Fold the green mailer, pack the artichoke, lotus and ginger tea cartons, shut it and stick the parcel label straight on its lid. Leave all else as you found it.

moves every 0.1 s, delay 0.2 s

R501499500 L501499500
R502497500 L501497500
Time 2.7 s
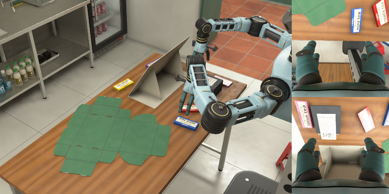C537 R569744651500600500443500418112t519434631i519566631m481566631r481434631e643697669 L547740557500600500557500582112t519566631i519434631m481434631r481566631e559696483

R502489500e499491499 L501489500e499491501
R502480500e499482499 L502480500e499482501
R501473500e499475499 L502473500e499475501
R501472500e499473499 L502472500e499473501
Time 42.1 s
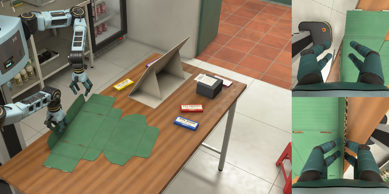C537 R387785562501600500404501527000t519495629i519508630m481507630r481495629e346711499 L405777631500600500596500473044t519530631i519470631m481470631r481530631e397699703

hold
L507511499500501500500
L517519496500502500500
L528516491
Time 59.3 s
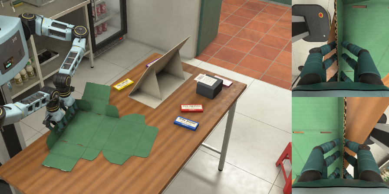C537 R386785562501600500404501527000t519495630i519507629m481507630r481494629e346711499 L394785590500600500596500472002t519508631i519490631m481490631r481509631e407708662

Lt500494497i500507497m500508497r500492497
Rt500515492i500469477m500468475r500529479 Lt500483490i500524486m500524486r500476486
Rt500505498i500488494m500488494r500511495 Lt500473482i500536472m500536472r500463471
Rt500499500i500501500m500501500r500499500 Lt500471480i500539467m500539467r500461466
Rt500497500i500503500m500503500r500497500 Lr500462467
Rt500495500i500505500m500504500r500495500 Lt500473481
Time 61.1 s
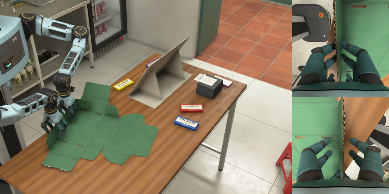C537 R384784555501600501404501527044t519470631i519530631m481531631r481470631e340709494 L394785590500600500596500472000t519505630i519493631m481493631r481505630e407708662

R492495451
R504494459
R521494472
R535493485
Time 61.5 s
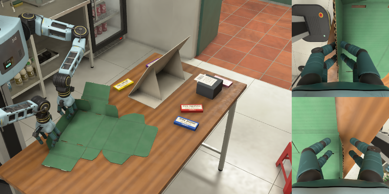C537 R381783537500600501404500528044t519470631i519530631m481531631r481470631e327705488 L394785590500600500596500472000t519505630i519493631m481493631r481506630e407708662

R542493499 Lt500474482i500539466m500539466r500463468
R543493511e537500516
R537494523m500498500
R530495533m500497500 L499499501500500500500
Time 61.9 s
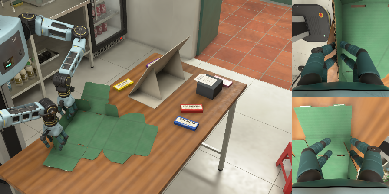C537 R394781535499600501404499528044t519470631i519530631m481533631r481470631e335705491 L394785590500600500596500472000t519505630i519493631m481494630r481506630e407708662

R519497541
R508499545m500497500
R494502545
R485503540
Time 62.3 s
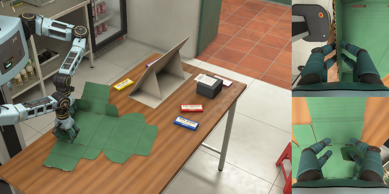C537 R402780547499600500404499528044t519470631i519530631m481530631r481470631e347706498 L394785590500600500596500472000t519505630i519493631m481494630r481506630e407707662

R484503528
R489500515
R497492503 L499500500t500474483
R503481495500501500500m500502501
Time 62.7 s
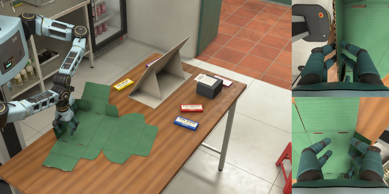C537 R398781558500600500404500528044t519470631i519530631m481528631r481470631e350708501 L394785590500600500596500472000t519505630i519493631m481493631r481506630e407708662

R509469488500502500500
R513462484501505501500
R515468481504510502500m500502500 L500499501499500500500
R516480481506515503500e496492495 L500498502498500501500
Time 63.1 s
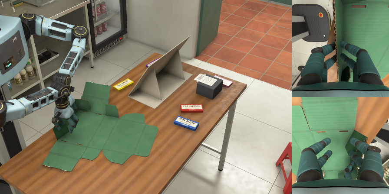C537 R401772555500600501405500530045t519470631i519530631m481530632r481470631e349705499 L394785590500600500596500472000t519505630i519493631m481493630r481506630e407708662

R515491481507520504500e498494497 L500497502497500501500
R515495482507522505500e498498498 L499496502497500501500
R515497482507522505500 L500496503497500501500
R515497482507522504500 L500496503496500501500
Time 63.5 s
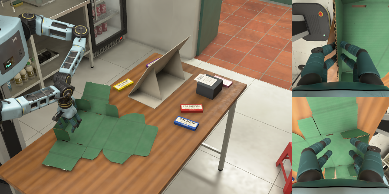C537 R406767548496599509414492550045t519470631i519530631m481531632r481470631e348702498 L394784590500600497596500472000t519505630i519493630m481493631r481506630e407707664

R515497482507522504500 L500496503496500502500
R514498482507522504500 L499496503495500502500
R514499483507522504500 L500496503495500502500
R514501483507522504500 L500496503495500501500t500475484
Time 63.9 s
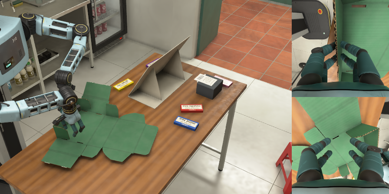C537 R412766542494598520431482570045t519470631i519530631m481531631r481470631e347703497 L394783591498600493596500472000t519505630i519493630m481493631r481506630e407707667

R513503483507522503500 L500497503496500501500
R513505483507522504500 L499498502497500501500
R512508484507522504500 L499498502
R512509484507522504500
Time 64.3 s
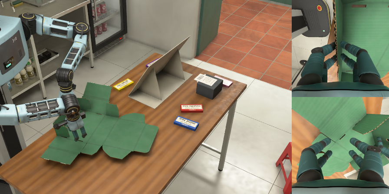C537 R417767536496595530453472584045t519470631i519530631m481531631r481470631e347705497 L395782591497599488596500472000t519505630i519493630m481493631r481506630e407707671

R511512484507522504500
R511512484507523503500
R511512485507523504500e502504503
R511512486507522504500e502504504
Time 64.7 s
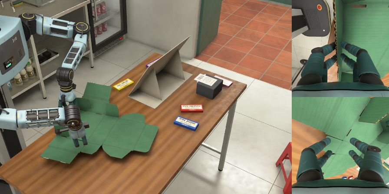C537 R422771530500592539479462590045t519470631i519530631m481531631r481470631e347708498 L395782592497599488596500472000t519505630i519493630m481493631r481506630e407707671

R511514486507522504500
R510518487507522503500
R506528491507522504500
R502534495507521504500
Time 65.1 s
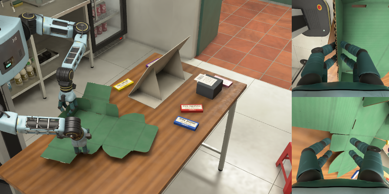C537 R426776525507588547506453588045t519470631i519530631m481531631r481470631e347710500 L395782592497599488596500472000t519505630i519493630m481493631r481506630e407707671

R500528499505515502500
R499516500502509501500
hold
hold
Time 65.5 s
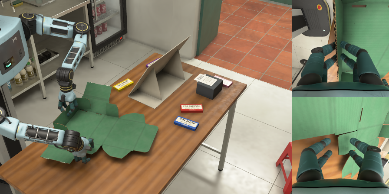C537 R427786524513585551524448582045t519470631i519530631m481531631r481470631e347716501 L395782592497599488596500472000t519505630i519493630m481493631r481506630e407707671

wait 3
R499499502 L499500501
Lt500476485i500539465m500539465
hold
hold
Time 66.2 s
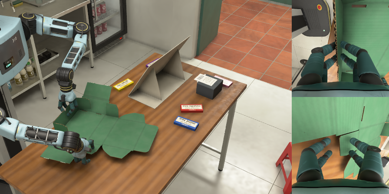C537 R427786524513585550525448582045t519470631i519530631m481531631r481470631e346716501 L395782592497599488596500472000t519505630i519493630m481493631r481506630e407707671

R502499510
R504500518
R505499522497500501500
R505498520493500502500 L500500501
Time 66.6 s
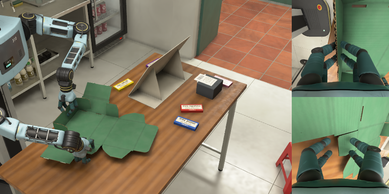C537 R428786526513585550525448582045t519470631i519530631m481531631r481470631e347716502 L394782592497599488596500472000t519505630i519493630m481494630r481506630e407707671

R504495516487499503500 L499500501500500500500
R502494512483499504500 L499501500501500500500
R501496509481500505500e516485508 L499502499502500500500
R501498508481500505500 L499502499503500499500
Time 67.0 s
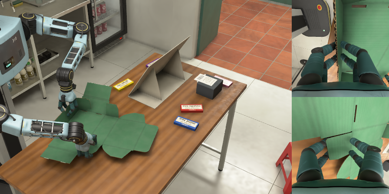C537 R429786532510592539526460588045t519469631i519530631m481531631r481469631e350714503 L395782592497599489596500472000t519505630i519493630m481494630r481506630e407707671

R501500507482500505500 L498502499503500499500
R501501508482500505500 L498503498504500499500
R501502508483500505500 L498504497504501499500
R502501509483500504500r500501499 L499504497505501498500
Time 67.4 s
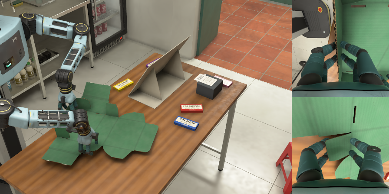C537 R430786534504598518528482594046t519469631i519530631m481531631r481469631e356710507 L394783591498600493596500473000t519505630i519493630m481494630r481506630e407707668

R502499512483500504500 L499503498505501498500
R503495516484500504500t499502499 L499503498504500499500
R505490522486500504500
R506487526490500503500
